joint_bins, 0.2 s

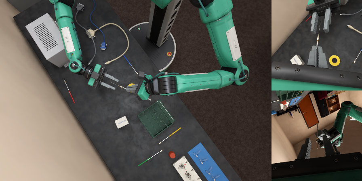R joints 60 12 -79 72 -25 49 93, 557 193 212, -30 95 -1, -94 -30 18, 32. L joints 13 57 -12 125 -105 62 -43, 528 264 227, 48 -58 -66, -88 -29 -38, 3. Torso joints 697. Camera 595 371 951, -11 -11 -99, -68 74 0

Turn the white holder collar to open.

130 125 126 127 127 127 130 66 128 128 128 128 128 128 128 0 128
